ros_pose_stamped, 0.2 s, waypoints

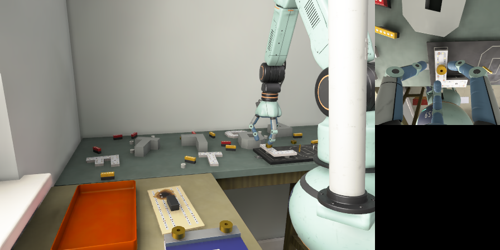R 300 -213 70, 0 0 -100, -89 -45 0, 49, tips 0 -33 146, 28 16 146, -28 16 147. Base. Camera -205 687 381, 70 -66 -25, -69 -73 0
pose: {position: {x: 0.3001, y: -0.2128, z: 0.0700}, orientation: {x: -0.851, y: 0.526, z: 0.000, w: 0.001}}
gripper: {position: 0.0492}
thumb: {thumb_x: 0.0000, thumb_y: -0.0334, thumb_z: 0.1464}
index: {index_x: 0.0280, index_y: 0.0160, index_z: 0.1464}
middle: {middle_x: -0.0278, middle_y: 0.0162, middle_z: 0.1466}
base: {forward: 0.0000, left: 0.0000, turn_left: 0.000}

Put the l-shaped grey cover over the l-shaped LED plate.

pose: {position: {x: 0.3740, y: -0.1868, z: 0.0743}, orientation: {x: -0.926, y: 0.377, z: 0.000, w: 0.000}}
gripper: {position: 0.0562}
thumb: {thumb_x: 0.0000, thumb_y: -0.0364, thumb_z: 0.1463}
index: {index_x: 0.0315, index_y: 0.0181, index_z: 0.1463}
middle: {middle_x: -0.0313, middle_y: 0.0183, middle_z: 0.1465}
